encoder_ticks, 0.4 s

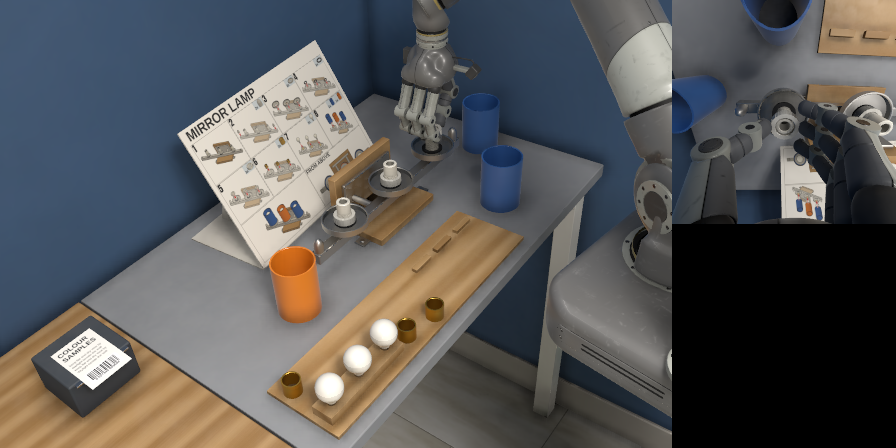R joints 20 43 6 82 -21 65 -130, 669 -174 142, 0 3 -100, -14 99 3, 36, tips 0 -29 175, 30 27 177, 0 30 178, -30 26 177. Torso joints 814. Base. Camera -240 796 948, 62 -48 -62, -66 -74 -9
2279,2540,2112,2986,1814,2783,567,36,0,-29,175,30,27,177,0,30,178,-30,26,177,814,0,0,2048

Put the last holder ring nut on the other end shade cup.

2284,2563,2117,2987,1821,2758,567,20,0,-20,173,30,23,177,0,21,176,-30,23,177,814,0,0,2048
